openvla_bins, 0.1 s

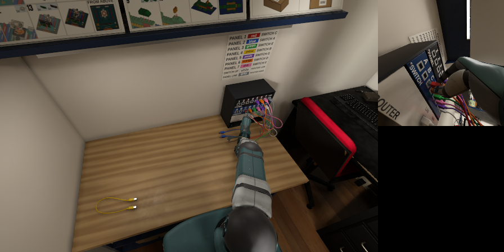R 364 -77 1109, 35 -66 66, -2 -71 -70, 1, tips 14 36 125, 16 58 126, 6 45 63. Base. Head -15 49. Camera 1737, 0 -66 -75

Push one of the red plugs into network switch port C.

127 128 129 128 128 128 0 128 128 128 128 128 128 128 128 128 128 128 128 128 128
